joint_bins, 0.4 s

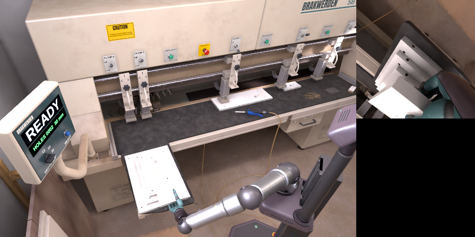R joints -65 73 -30 63 -42 66 -62, 591 276 121, 72 -66 24, 12 -22 -97, 13, tips 16 33 124, 20 61 126, 4 61 125, -13 59 121, -26 55 108. Torso joints 783. Base. Camera 213 967 1327, 35 -68 -64, -89 -46 0

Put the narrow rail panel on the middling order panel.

136 139 133 112 131 124 127 0 128 128 128 128 128 128 128 128 128 128 128 128 128 128 128 128 128 128 128
